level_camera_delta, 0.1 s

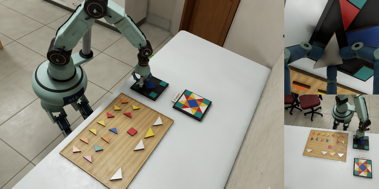R 72 992 1061, -1 100 -1, 84 1 -54, 28, tips 0 -22 132, 19 11 132, -19 11 132. Base. Camera 1036, 6 72 69, 100 -8 0

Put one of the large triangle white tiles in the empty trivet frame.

R504506531501499499485t500505497i493494496m507495496 B500500500
